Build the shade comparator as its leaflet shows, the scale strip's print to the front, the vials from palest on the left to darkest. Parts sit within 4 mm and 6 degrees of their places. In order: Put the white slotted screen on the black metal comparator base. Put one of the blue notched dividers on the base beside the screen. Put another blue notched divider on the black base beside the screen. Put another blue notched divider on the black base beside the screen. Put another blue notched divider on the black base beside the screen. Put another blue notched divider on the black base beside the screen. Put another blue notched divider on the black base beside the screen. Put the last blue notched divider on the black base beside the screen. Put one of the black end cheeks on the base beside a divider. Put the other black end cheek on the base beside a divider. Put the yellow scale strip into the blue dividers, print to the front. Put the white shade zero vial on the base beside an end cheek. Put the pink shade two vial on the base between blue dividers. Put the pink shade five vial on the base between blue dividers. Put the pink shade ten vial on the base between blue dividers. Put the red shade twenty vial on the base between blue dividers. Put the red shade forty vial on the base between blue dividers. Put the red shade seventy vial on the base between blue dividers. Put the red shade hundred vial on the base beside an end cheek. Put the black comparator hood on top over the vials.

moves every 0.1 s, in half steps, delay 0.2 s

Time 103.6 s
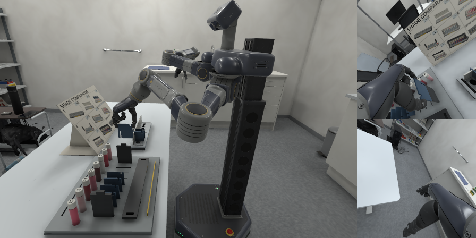C522 R511568659500600500422500563096t515488623i521606624m504606625r487607622l472604602e489523587 L449583445500600500600501503040t516491625i515418625m506455563r490457556l478459551e512548377

L509510602502502498500e422494570
L507512602e426494580
L509514602e432498586
L509516600e439502592
L509518598e450504591
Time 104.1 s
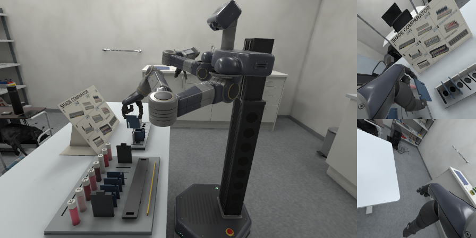C522 R511568660500600500422500563096t515488623i521606624m504606625r487607622l472604602e489523587 L451586474500600500600500502040t516491625i515418625m506455563r490457556l478459551e490546397

L508520592e460506591
L508522578e470506579
L506520560t499481498
L505518538
L503518520
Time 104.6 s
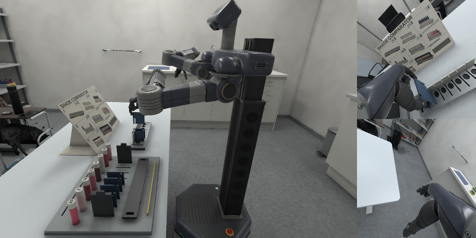C522 R511568660500600500422500563096t515488623i521606624m504606625r487607622l472604602e489524587 L452592498501600500600499502040t516491625i515418625m506455563r490457556l478459551e480548420

L504512506
hold
L502498498
hold
hold
hold
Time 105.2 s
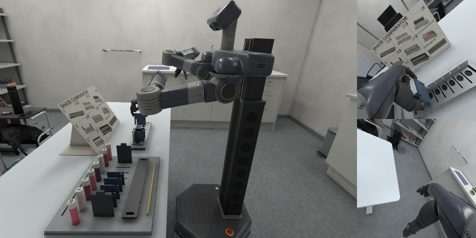C522 R511568660500600500422500563096t515488623i521606624m504606625r487607622l472604602e489524587 L452594501500600500600500502040t514491624i515418625m506455563r490457556l478459551e479549422

L502506498500498502500
L502512498500496502500
L502516498
L502518498t502480498
L502520498502500500500
L502520498
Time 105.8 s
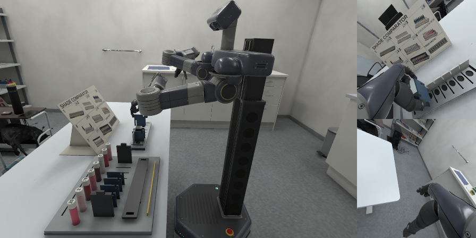C522 R511568660500600500422500563096t515488623i521606624m504606625r487607622l472604602e489524587 L452598501500600500600500504040t514491624i515418625m506455563r490457556l478459551e480551423

L502518498
L502516498e500500502
L502514498e500498502
L502510498e502506502
L502506498e502508502
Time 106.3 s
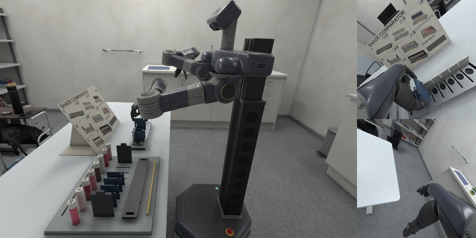C522 R511568660500600500422500563096t515488623i521606624m504606625r487607622l472604602e489523587 L452603501500600501600500504040t515491624i515418625m506455563r490457556l478459551e480553422

L502504498e500502502
L500504498
L500504498
L502504498
L502504498
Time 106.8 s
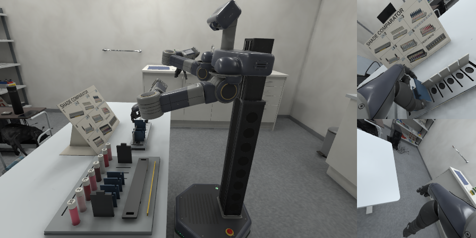C522 R511568660500600500422500563096t515488623i521606624m504606625r487607622l472604602e489523587 L452605501500600501600500504040t515491624i515418625m506455563r490457556l478459551e480554422

L502504498
L502504498
hold
L502500498
hold
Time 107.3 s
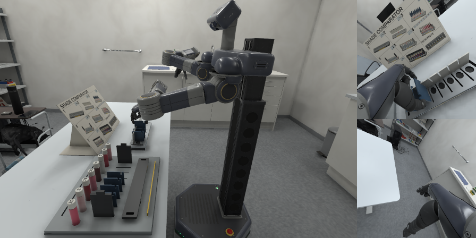C522 R511568660500600500422500563096t515488623i521606624m504606625r487607622l472604602e489523587 L452606501500600501600500504040t515491624i515418625m506455563r490457556l478459551e480555422

hold
L502502500
L502506500
L502510498
L502510498
L502510498
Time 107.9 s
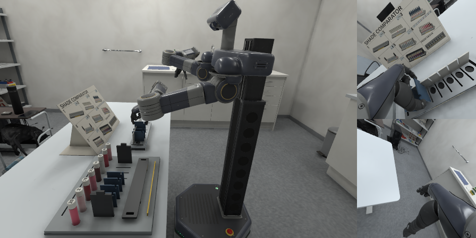C522 R511568660500600500422500563096t515488623i521606624m504606625r487607622l472604602e489523587 L452608501500600501600500504040t515491624i515418625m506455563r490457556l478459551e481556422

L502510498
L502508498
L502506498
L502506498
L502506498
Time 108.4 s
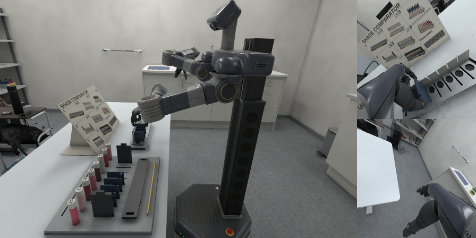C522 R511568660500600500422500563096t515488623i521606624m504606625r487607622l472604602e489523587 L452611501500600501600500504040t515491624i515418625m506455563r490457556l478459551e481557422

L502504498
L502504498
L502504498
L502506500
L502508500
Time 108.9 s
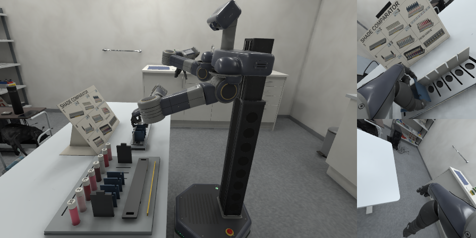C522 R511568660500600500422500563096t515488623i521606624m504606625r487607622l472604602e489523587 L452613501500600501600500504040t515491624i515418625m506455563r490457556l478459551e481558422

L502506498
L502504498
hold
hold
Lt501482498i502517498
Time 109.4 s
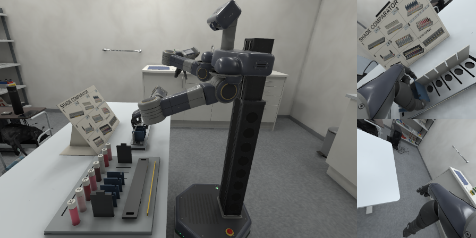C522 R511568660500600500422500563096t515488623i521606624m504606625r487607622l472604602e489523587 L452614501500600501600500504040t515492624i515417625m506455563r490457556l478459551e482559422

Lt501492500i501508500
Lt500501500i500499500
Lt500502500i500498500
Lt500503500i500497500
Lt500504500i500497500
Lt500507500i500492500m500501504r500501502l500501502
Lt500504500m500502507r500502506l501503503
Lm500502508r500501504l501502505
Lm500500506r500503504
Lm500499504r500502504
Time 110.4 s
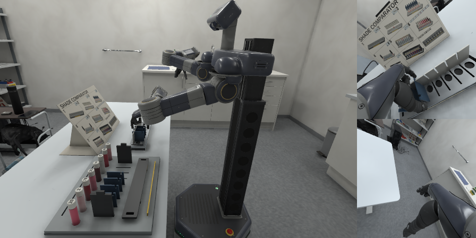C522 R511568660500600500422500563096t515488623i521606624m504606625r487607622l472604602e489523587 L452614501500600501600500504052t515499624i515408625m506457568r490458560l478461554e482559422

Ll500500502
Lm500500502
L502488498r500500502l500500502
L502472498e494478502
L500458492r500499501l501500502e494472496
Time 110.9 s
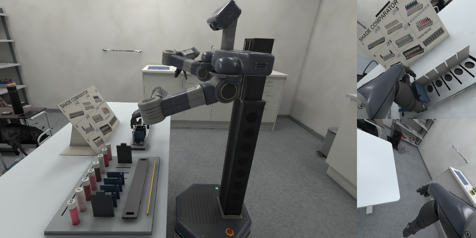C522 R511568660500600500422500563096t515488623i521606624m504606625r487607622l472604602e489523587 L452614501500600501600500504052t515499625i515407625m506456574r490461564l478461558e481559422

L500452484r500499501
L499456460
L500464436
L498472416e528486419
L497478402e538482413
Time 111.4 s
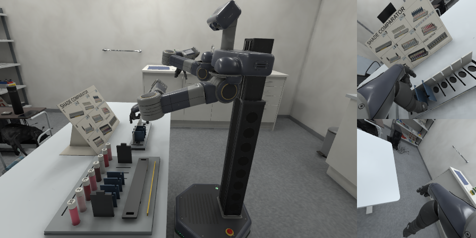C522 R511568660500600500422500563096t515488623i521606624m504606625r487607622l472604602e489523587 L452603495499600501600500504052t515499624i515407625m506456574r490460566l479461560e483553414

L495484396e551486407
L495488394
L497490394498502500500
L497494394e576494420
L497496394e582492428
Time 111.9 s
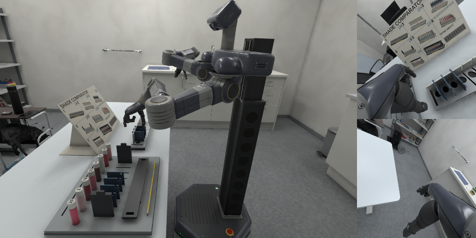C522 R511568660500600500422500563096t515488623i521606624m504606625r487607622l472604602e489523587 L450598467499600501600501503052t515499624i515407625m506456574r490460566l479461560e498551388

L497496394e586494436
L495498394e588494444
L495500394
L495502394
L495504394e579498472
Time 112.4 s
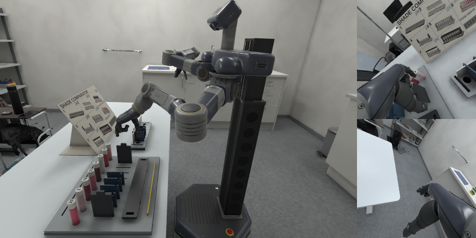C522 R511568660500600500422500563096t515488623i521606624m504606625r487607622l472604602e489524587 L449597438500600500600500503052t515499624i515407625m506456574r490460566l479461560e523549371

L497506396
L497508398
L496514412
L498516428e534500495
L499518450e520504499
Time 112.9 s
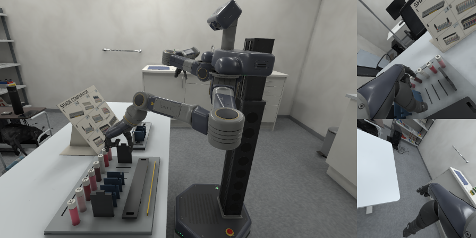C522 R511568659500600500422500563096t515488623i521606624m504606625r487607622l472604602e489523587 L448599409500600500600500503052t515499624i515407625m506456574r490460566l479461560e542551366

L501520470498500500500e506510502
L500514488
L502504496
hold
hold
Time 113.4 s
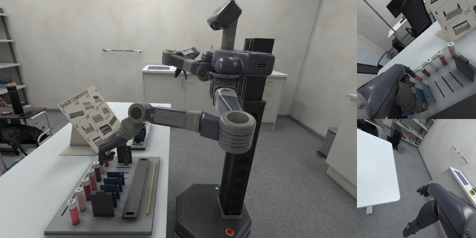C522 R511568659500600500422500563096t515488623i521606624m504606625r487607622l472604602e489523587 L447604400500600500600500503052t515499624i515407625m506456574r490460566l479461560e545552366

L502514500
L500530500
L500540502
L502544502
L502536500
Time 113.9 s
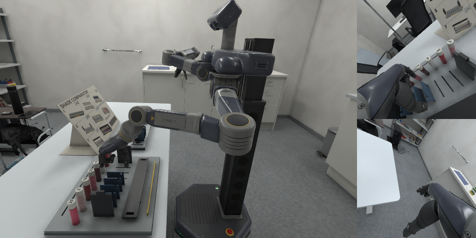C522 R511568659500600500422500563096t515488623i521606624m504606625r487607622l472604602e489523587 L447608399500600500600500503052t515499624i515407625m506456574r490460566l479461560e545555367

L502524500e498508502
L502512500
hold
hold
Lt500496500i500504500
